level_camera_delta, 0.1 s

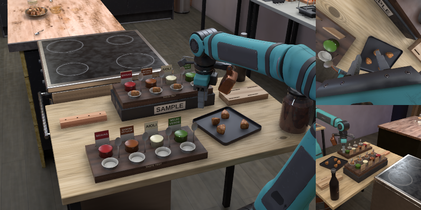R 156 661 1183, 2 100 6, 32 -7 95, 43. Camera 1587, 0 50 87, 100 0 0

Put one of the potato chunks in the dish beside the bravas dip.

R543510531496521502500
